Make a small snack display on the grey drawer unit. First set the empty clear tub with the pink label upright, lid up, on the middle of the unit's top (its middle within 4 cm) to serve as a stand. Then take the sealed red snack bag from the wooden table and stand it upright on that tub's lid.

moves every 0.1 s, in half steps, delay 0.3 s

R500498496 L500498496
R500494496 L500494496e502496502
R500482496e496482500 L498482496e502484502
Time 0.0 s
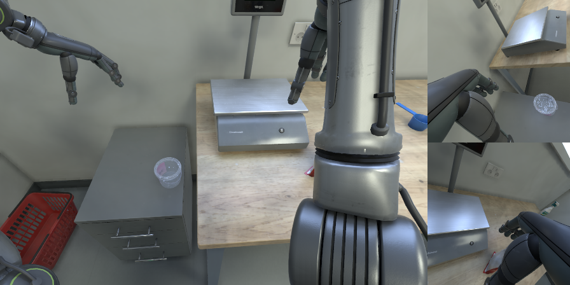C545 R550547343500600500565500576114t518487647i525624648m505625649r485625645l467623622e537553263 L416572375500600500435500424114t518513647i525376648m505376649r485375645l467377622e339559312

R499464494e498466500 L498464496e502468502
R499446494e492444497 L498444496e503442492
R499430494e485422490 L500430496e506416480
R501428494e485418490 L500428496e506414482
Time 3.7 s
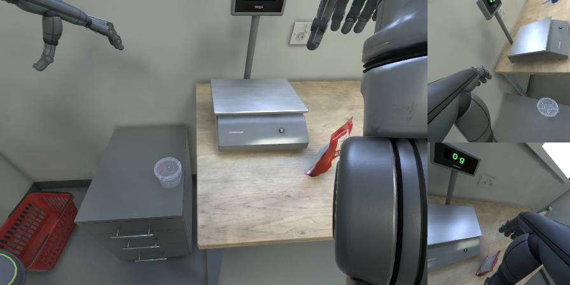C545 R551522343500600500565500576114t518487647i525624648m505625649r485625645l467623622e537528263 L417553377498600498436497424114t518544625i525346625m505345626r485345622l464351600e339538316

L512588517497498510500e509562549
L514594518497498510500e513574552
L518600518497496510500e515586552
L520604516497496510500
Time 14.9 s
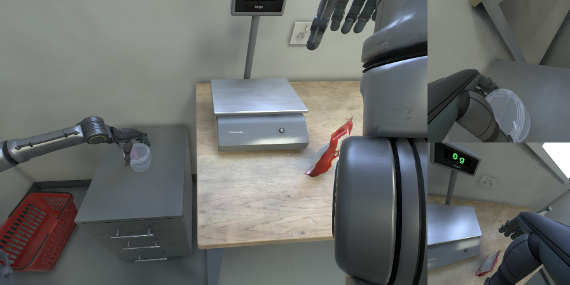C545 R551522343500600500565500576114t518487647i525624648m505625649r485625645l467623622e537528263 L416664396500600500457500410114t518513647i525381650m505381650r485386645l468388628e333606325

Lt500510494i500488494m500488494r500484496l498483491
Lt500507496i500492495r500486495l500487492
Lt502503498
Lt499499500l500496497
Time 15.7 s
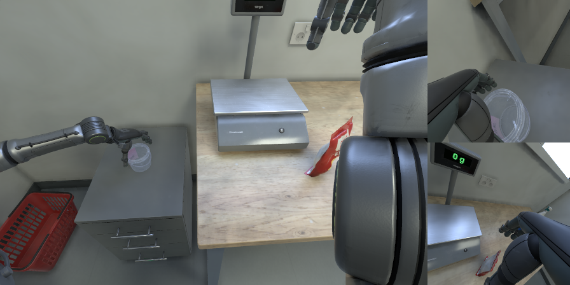C545 R550522343500600500565500576114t518487647i525624648m505625649r485625645l467623622e537528263 L416664396500600500457500410114t518522642i525367643m505367644r485366640l468374620e333606324

hold
hold
Lt499500500l499496497
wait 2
R499496494 L498494496l499496497
R499492494e496490500 L498488496e502500500
R501482494e496482500 L498480496e502492500
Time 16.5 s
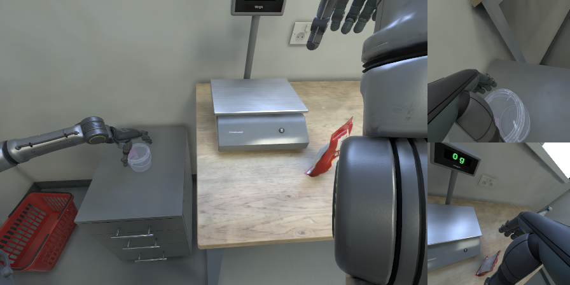C545 R551522343500600500565500576114t518487647i525624648m505625649r485625645l467623622e537528263 L416664396500600500457500410114t518522642i525367643m504366644r485366640l468373620e333606324

R501472494e496472502 L500470498l499496497e504484500
R500460496e496460500 L500458498e504474500
R500450496e496448500 L500448498l499496497e504464500
R498440496e492438499 L500438498l499496497e504452502
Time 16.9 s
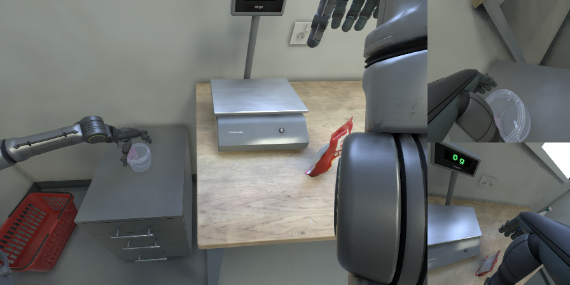C545 R550520343500600500565500576114t518487647i525624648m505625649r485625645l467623622e537527263 L416663396500600500457500410114t518522642i525367643m504366644r485366640l468373619e333604324

R499432494e486424495 L500430498e502440502
R499428494e483418490 L500426498l499496497e502436504
R501432494e487424493 L498430496e502440502
R501434494e490428495 L498432496e502444502
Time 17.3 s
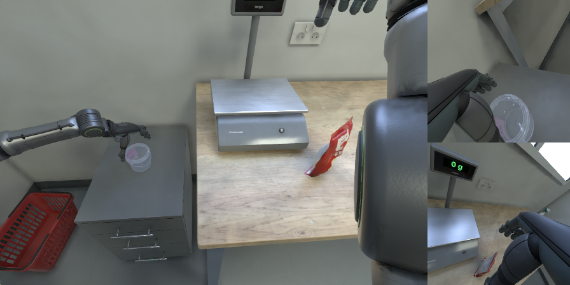C545 R550513343500600500565500576114t518487647i525624648m505625649r485625645l467623622e537520263 L416655396500600500457500410114t518522642i525367643m504366644r485366640l468372619e333597324

R502438496e494436499 L498436496e502448500
R500438496e496438500 L500436498e504450500
R501436494e492432497 L500434498e504446502
R499442494e496442502 L500438498e504454500
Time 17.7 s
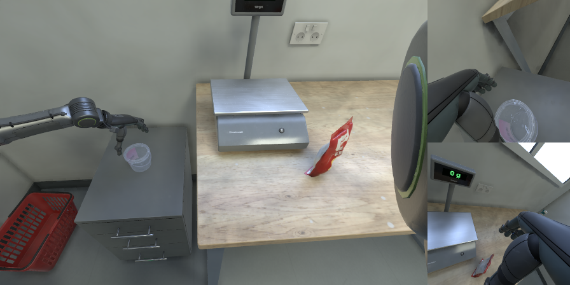C545 R550502343500600500565500576114t518487647i525624648m505625649r485625645l467623622e536508262 L416644396500600500457500410114t518522642i525367643m504366644r485366640l467371618e333586325

R501440494e494440499 L500438498e504452502
R501440494e494438499 L498438498e504452500
R501438494e492434497 L498436498e504448502
R501440494e492436499 L498438496e504450502
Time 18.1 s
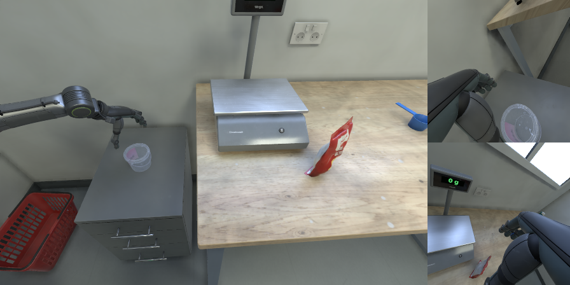C545 R550492343500600500565500576114t518487647i525624648m505625649r485625645l467623622e535499262 L416635396500600500457500410114t518522642i525367643m504366644r485366640l467371618e333576325

R499442494e496442502 L500440496e504454500
R499442494e496440502 L500438496e504454500
R501440494e494438499 L500438498e504452502
R501442494e494440499 L500438498e504454502
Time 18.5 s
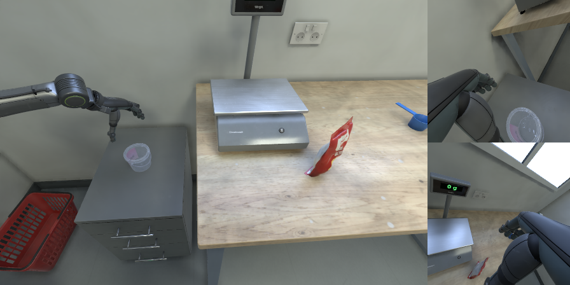C545 R551483343500600500565500576114t518487647i525624648m505625649r485625645l467623622e535489262 L416625396500600500457500410114t518522642i525367643m504366644r485366640l467371618e333567325

R501440494e494438499 L498438496e504452502
R499442494e496440502 L498438496e504454500
R499438494e494436499 L498436496e504450500
R499438494e494436499 L500436498e504450502
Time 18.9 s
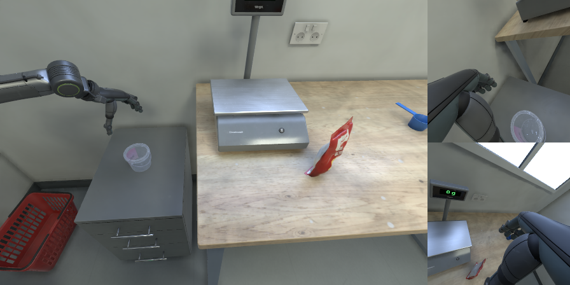C545 R551474343500600500565500576114t518487647i525624648m505625649r485625645l467623622e536480262 L416616396500600500457500410114t518522642i525367643m504366644r485366640l467371618e333558325

R501438494e492434499 L500436498e504450502
R501440494e494438499 L500438496e504454502
R501438494e492436499 L500436496e504450502
R501438494e492434499 L500434496e504450502
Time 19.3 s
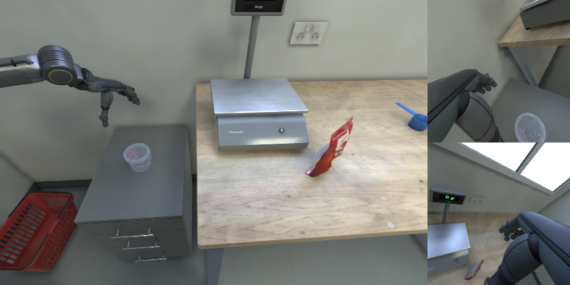C545 R550464343500600500565500576114t518487647i525624648m505625649r485625645l467623622e536471262 L416607396500600500457500410114t518522642i525367643m504366644r485366640l467371618e332548325

R501440494e494438499 L498436496e504452500
R499446492e500448504 L498442496e504460500
R499454492e505462509 L498452496e504470498
R501466494e503470508 L500464498e506482499
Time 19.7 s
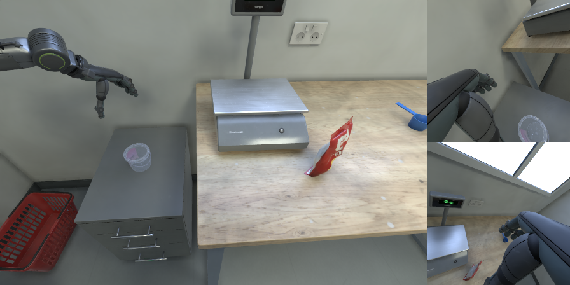C545 R551455343500600500565500576114t518487647i525624648m505625649r485625645l467623622e536461262 L416597396500600500457500410114t518522642i525367643m504366644r485366640l467371618e333539325

R501478494 L500476498
hold
R499494494
hold
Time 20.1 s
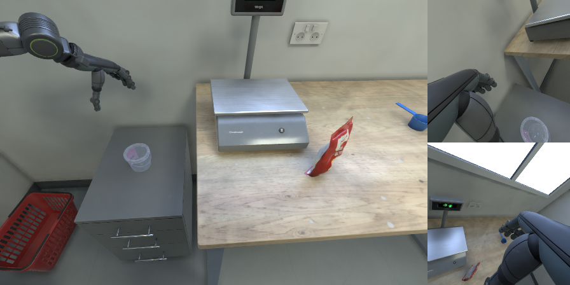C545 R551448343500600500565500576114t518487647i525624648m505625649r485625645l467623622e537455263 L416590396500600500457500410114t518522642i525367643m504366644r485366640l467371618e333531324

hold
hold
hold
L509494493500504500500
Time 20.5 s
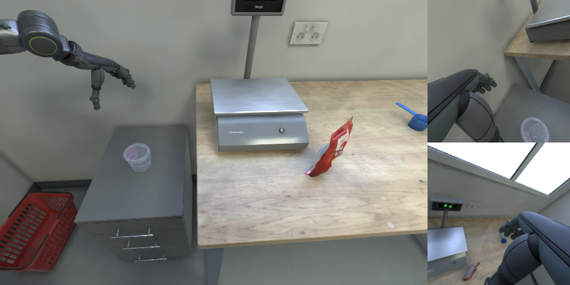C545 R550447343500600500565500576114t518487647i525624648m505625649r485625645l467623622e537454263 L416589396500600500457500410114t518522642i525367643m504366644r485366640l467371618e333531324

L521492488502510500500
L546488479502518500500
L569486471504526500500t500498501i500503501m500502501r500502501l499507505
L594482461506534501500t500495503i500506503m500505503r500506503l499510506
L611480455506542501500t500491505i500509505m500508505r500509505l500510506
L624476450508546501500t500490505i500510505m500510504r500510504l500508504
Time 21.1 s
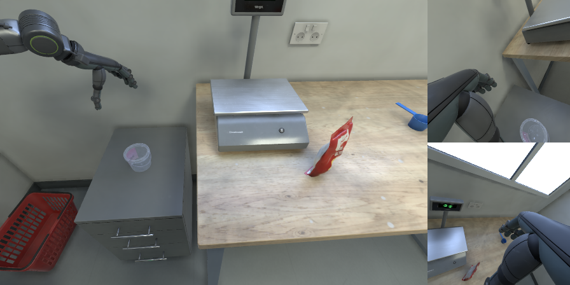C545 R550447343500600500565500576114t518487647i525624648m505625649r485625645l467623622e537454263 L419589395500600500453500412114t518522642i525367643m504366644r485366640l467371618e334532325

L628476449508548501500t500489503i500511503m500511502r500510502l500506503
L630474447508548501500t500489502i500511501m500511501r500510500l500508503
L630476447508548501500t500492500i500510499m500511500r500510500l500503501
L632474447506550501500t500495500i500509500m500510500r500510500l500503501
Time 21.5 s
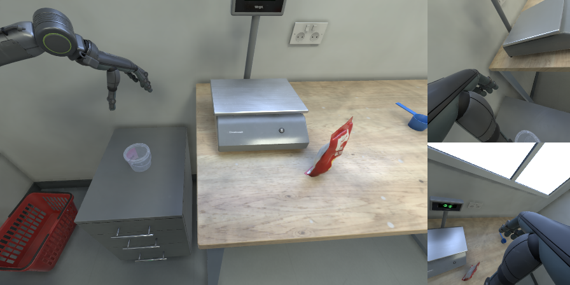C545 R550447343500600500565500576114t518487647i525624648m505625649r485625645l467623622e537453263 L435586390500600503436503423114t518514646i525375648m505375649r485375644l467384626e342546329

L632476447506550501500t500495500i500504500m500505500r500506500
L632476447506550501500t500495500i500505500m500505500r500505500
L630476447508550501500t500495500m500505500r500504500
L630476447508548501500t500496500m500504500
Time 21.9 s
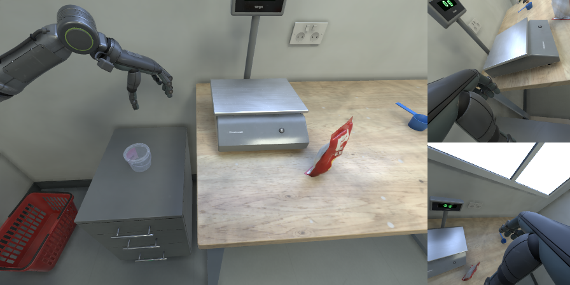C545 R550447343500600500565500576114t518487647i525624648m505625649r485625645l467623622e537453263 L455583383501600508418505442095t518502648i525390649m505389649r485388645l468394630e360562334

L630474447508548501500t500499500i500501500m500501500
L630474447508548501500t500495500i500503500m500501500
L630476447508550501500t500499500i500501500m500501500
L630476447508550501500t500499500
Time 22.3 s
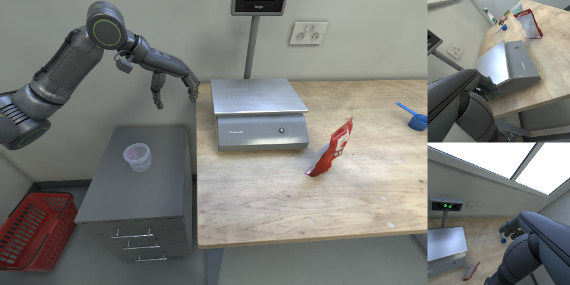C545 R551447343500600500565500576114t518487647i525624648m505625649r485625645l467623622e537453263 L476580375502599511406506467083t518496648i525395649m505395649r485394644l468395630e385574338

L630476447508550501500i500499500m500499500
L630476447508548501500t500499500i500499500m500499500
L628476447508548501500
L628476447508548501500
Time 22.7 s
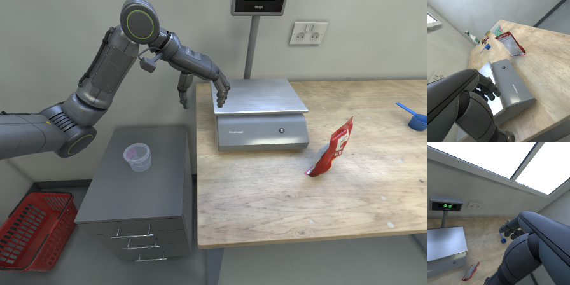C545 R551447343500600500565500576114t518487647i525624648m505625649r485625645l467623622e537453263 L497577368505599514400506493080t518494648i525397649m505396649r485394644l468395630e411580338

L628474447508550501500
L630474447508550501500
L630476447508548501500
L630476447508548501500
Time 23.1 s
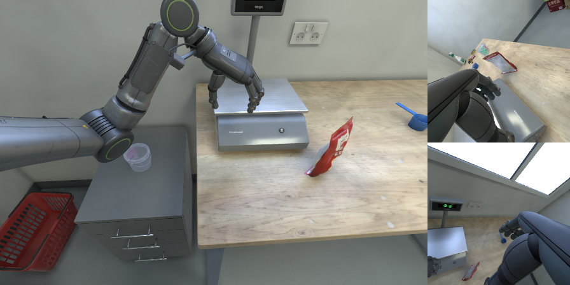C545 R551447343500600500565500576114t518487647i525624648m505625649r485625645l467623622e537453263 L517574361508598516402505520080t518493648i525396649m505395649r485394644l468395630e437580335

L628476447508548501500
L628476447508548501500
L628476447506548501500
L628476447506548499500
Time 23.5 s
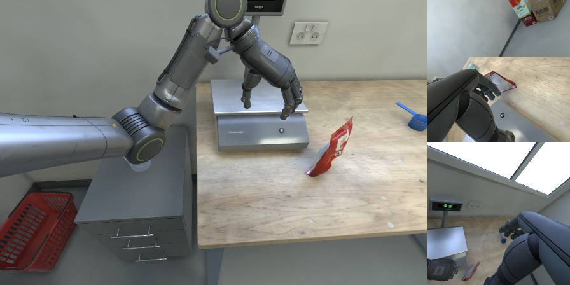C545 R551447343500600500565500576114t518487647i525624648m505625649r485625645l467623622e536453263 L538570354511598518411502545080t518493648i525396649m505395649r485394644l468395630e459575330

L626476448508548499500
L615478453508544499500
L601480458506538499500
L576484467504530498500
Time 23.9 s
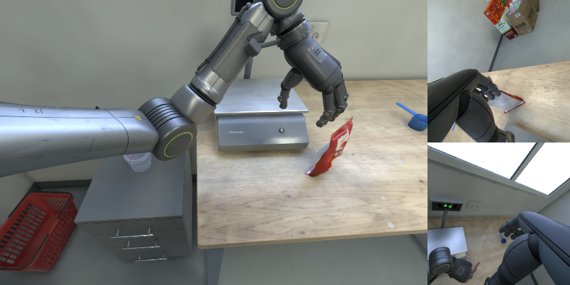C545 R551447343500600500565500576114t518487647i525624648m505625649r485625645l467623622e536453263 L559567346515597517426500567080t518493648i525396649m505395649r485394644l468395630e477564325

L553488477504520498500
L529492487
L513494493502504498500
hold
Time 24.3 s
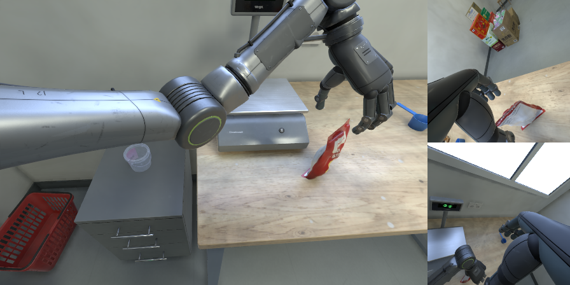C545 R551447343500600500565500576114t518487647i525624648m505625649r485625645l467623622e536453263 L576564340518597516443497582080t518493648i525396649m505395649r485394644l468395630e491550321

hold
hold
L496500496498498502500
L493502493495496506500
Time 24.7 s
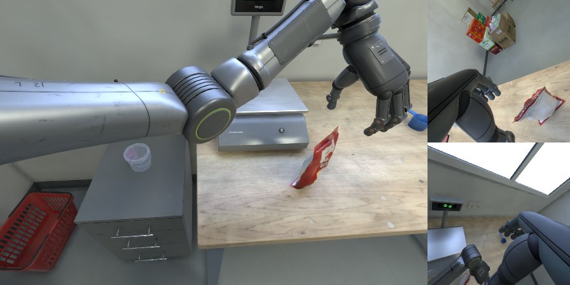C545 R551447343500600500565500576114t518487647i525624648m505625649r485625645l467623622e536453263 L580563338520597517447496585080t518493648i525396649m505395649r485395644l468395630e494546320

L485506488489492511500
L477510486484488515500
L472520481480484520500
L468532479478480522500t500499500i500502500m500502500r500502500l499499500
L470548479480482522500t500495500i500505500m500505500r500505500l499502500
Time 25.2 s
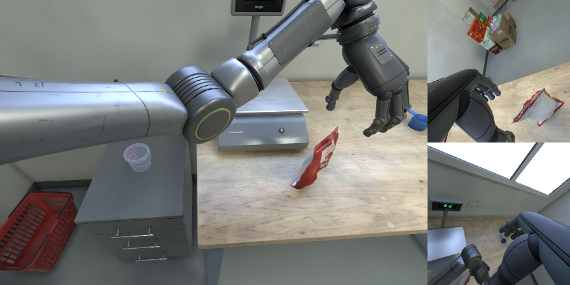C545 R551447343500600500565500576114t518487647i525624648m505625649r485625645l467623622e536453263 L579564338517597515446497584080t518493648i525396649m505395649r485395644l468395630e494546320

L476562481484484519500
L483572488489490511500t500496500i500502500m500501500
L489578491493494507500t499500500m500501500
L494576495t500499500
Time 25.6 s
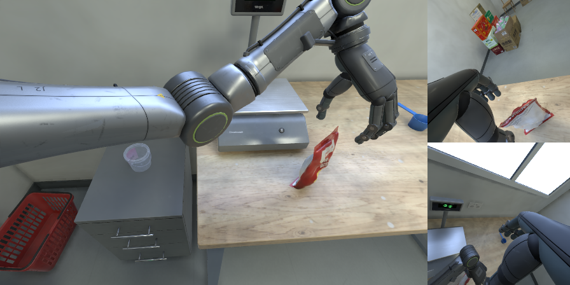C545 R551447343500600500565500576114t518487647i525624648m505625649r485625645l467623622e536453263 L575569335506600505438500578076t518492648i525398649m505397649r485397644l467395630e492549320

L496572496
L498560498
L498550496t500499500i500502500m500502500r500502500l500501500
L498534496t500496500i500505500m500505500r500505500l500504500
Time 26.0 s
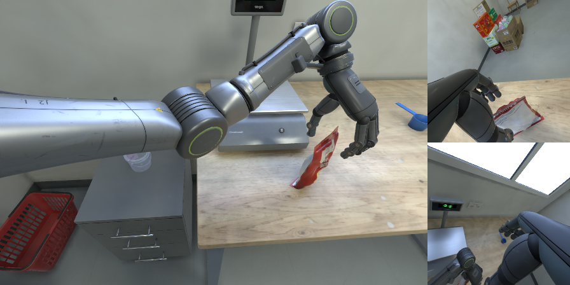C545 R551447343500600500565500576114t518487647i525624648m505625649r485625645l467623622e536453263 L572581333500600500435500576071t518488648i525400649m505400649r485399645l467397630e490555318

L498524496t500492500i500509500m500508500r500508500l500507500
Lt500490500i500510500m500510500r500510500l500509500
Lt500489500i500511500m500511500r500511500l500510500
Lt500490500i500511500m500511500r500511500l500510500
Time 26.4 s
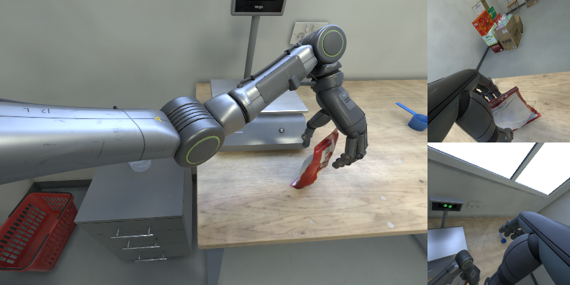C545 R551447343500600500565500576114t518487647i525624648m505625649r485625645l467623622e536453263 L572590333500600500434500576067t518487648i525402649m505402649r485402645l467399630e489559316

Lt500490500i500511500m500511500r500511500l500510500
Lt500490500i500510500m500510500r500510500l500510500
Lt500489500i500510500m500510500r500510500l500511500
Lt500489500i500505500m500506500r500505500
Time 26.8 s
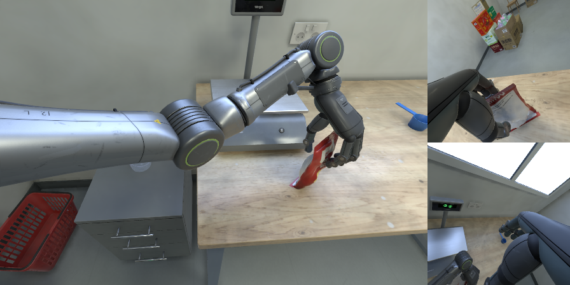C545 R551447343500600500565500576114t518487647i525624648m505625649r485625645l467623622e536453263 L572591333500600500434500576040t518474648i525416649m505416649r485415645l467412630e489560316

Lt500495500i500506500m500506500r500505500l500506500
Lt500494499r500504500l500504500
Lt500494498i500504499m500503499r500506500l500506500
Lt500489497i500506498m500504498r500507500l500507500
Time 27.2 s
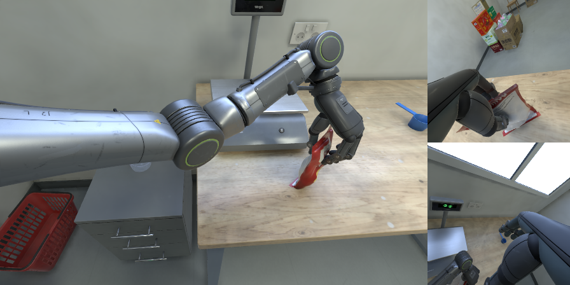C545 R551447343500600500565500576114t518487647i525624648m505625649r485625645l467623622e536453263 L572591333500600500434500576017t518462649i525428649m505427650r485427645l467425630e489560316

Lt501487496i500507498m500505498
hold
hold
Lt500493498r500501500
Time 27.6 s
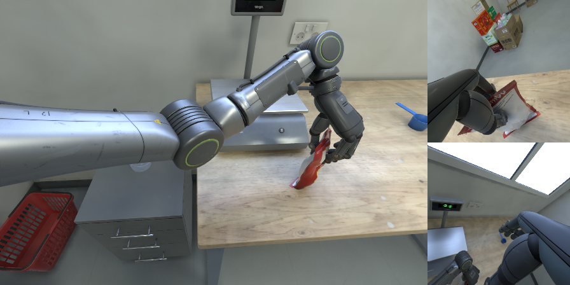C545 R551447343500600500565500576114t518487647i525624648m505625649r485625645l467623622e536453263 L572591333500600500435500576009t518457648i525432649m505431649r485433645l467432630e489560316

Lt500495499i500503499m500502499
Lt500497499r500501500
Lt500498500i500502500m500501500l500501500
L496498496t499499500r500501500
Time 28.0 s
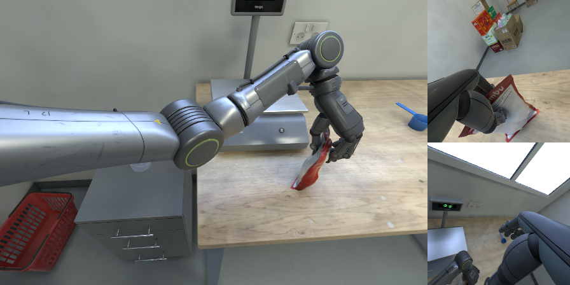C545 R551447343500600500565500576114t518487647i525624648m505625649r485625645l467623622e536453263 L572591333500600500434500576003t519454647i525433649m505433649r485436645l467434630e489560316

Li499502499
Lr500502499l500501500
Li500502499
Lt500498500
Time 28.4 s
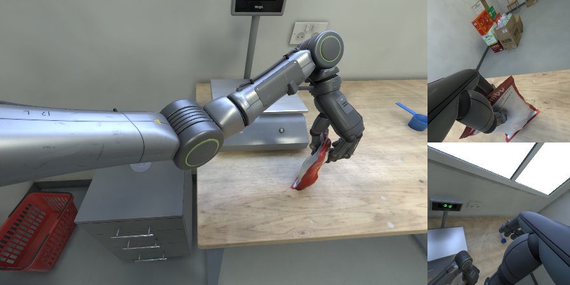C545 R551447343500600500565500576114t518487647i525624648m505625649r485625645l467623622e536453263 L572591333500600500434500576006t519456648i525432650m504433649r485437645l467435630e489560316

Lr500501500
hold
hold
L500492498
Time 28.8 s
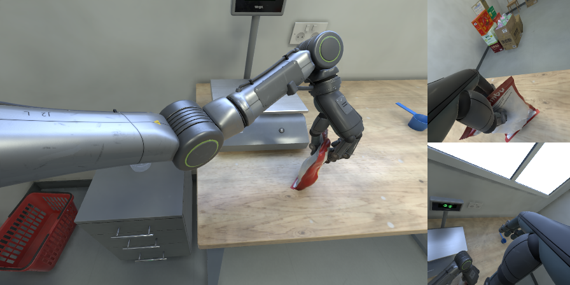C545 R551447343500600500565500576114t518487647i525624648m505625649r485625645l467623622e536453263 L572591333500600500434500576006t518457648i525432649m504433649r485438645l468436630e489560315

L500482498
L500468498
L498454498
L498444498
L500442496
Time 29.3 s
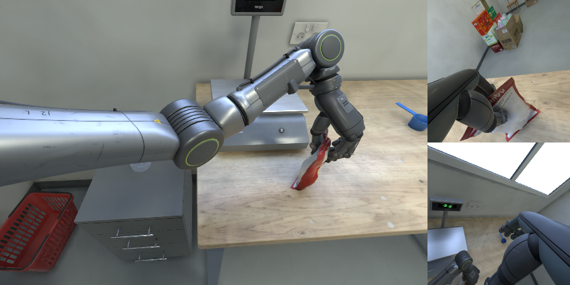C545 R551447343500600500565500576114t518487647i525624648m505625649r485625645l467623622e536453263 L572590333500600500434500576007t518457649i525432649m505433649r485438645l468436630e489560316

L500450496
L500462496
L498478498
hold
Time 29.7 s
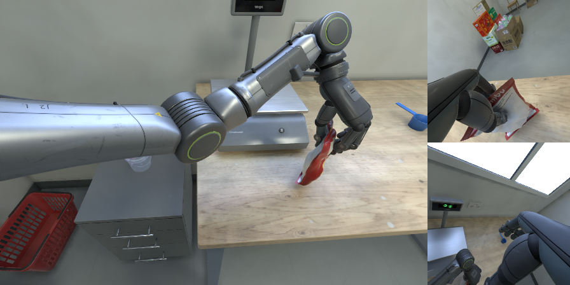C545 R551447343500600500565500576114t518487647i525624648m505625649r485625645l467623622e536453263 L572582333500600500435500576007t518457649i525432649m505433649r485438645l468436630e490557317

hold
hold
hold
hold
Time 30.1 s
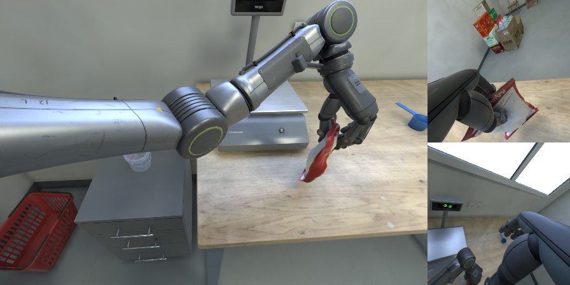C545 R551447343500600500565500576114t518487647i525624648m505625649r485625645l467623622e536453263 L572579333500600500434500576007t518457649i525432649m505433649r485438645l468436630e491554318

hold
hold
hold
hold
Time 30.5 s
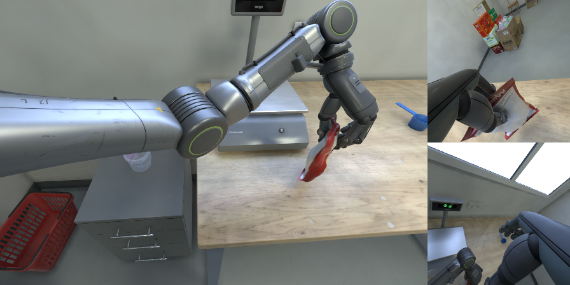C545 R551447343500600500565500576114t518487647i525624648m505625649r485625645l467623622e536453263 L572579333500600500434500576007t518457649i525432649m504433649r485438645l468436630e491554318

hold
hold
hold
hold
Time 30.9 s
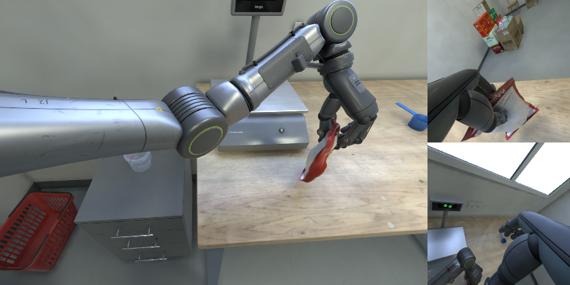C545 R551447343500600500565500576114t518487647i525624648m505625649r485625645l467623622e536453263 L572579333500600500434500576007t518457649i525432649m505433649r485438645l468436630e491554318

hold
L488492499498498498500
L474488501496494498500
L449480509494486495500
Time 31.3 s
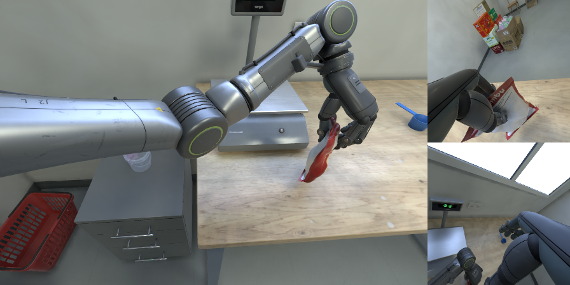C545 R551447343500600500565500576114t518487647i525624648m505625649r485625645l467623622e536453263 L572579333500600500434500576007t518457649i525432649m505433649r485438645l468436630e491554318

L426472513490480495500
L399466520488472495500
L379462524486468495500
L366464529485464492500
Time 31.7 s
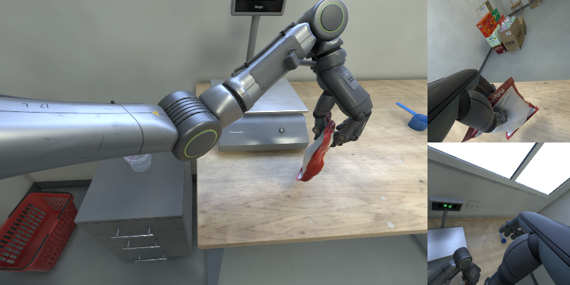C545 R551447343500600500565500576114t518487647i525624648m505625649r485625645l467623622e536453263 L568577334502600498431503573007t518457649i525432649m505433649r485438645l468436630e488557319

L360468530485462492500
L358474532484462494500m500501500
L358480534486462497500
L357486538486462497500
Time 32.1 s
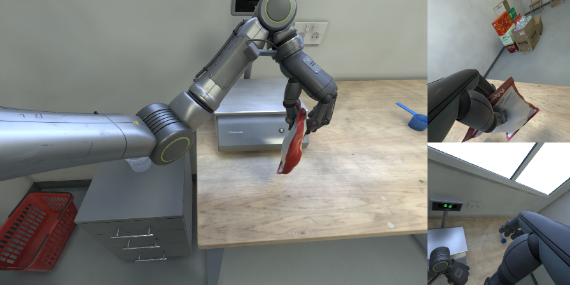C545 R551447343500600500565500576114t518487647i525624648m505625649r485625645l467623622e536453263 L550571338507599492420511559007t518457649i525432649m505433649r485438645l468436630e473568325

L359492540488462497500l500501500
L359500540490462499500r500501500
L361506542490462499500
L363512545492462501500
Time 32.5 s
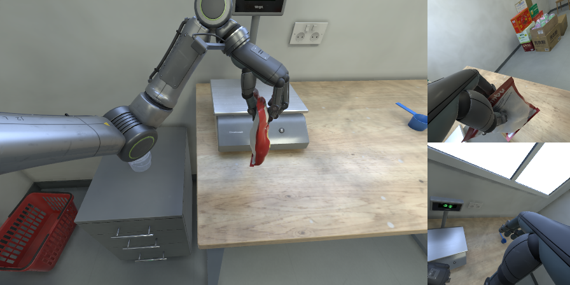C545 R550447343500600500565500576114t518487647i525624648m505625649r485625645l467623622e536453263 L528568343513598488410517540007t518457649i525432649m504433649r485438645l468436630e450576333

L365518547494462501500
L367524547496464502500
L369530547496464502500
L370536549498464504500
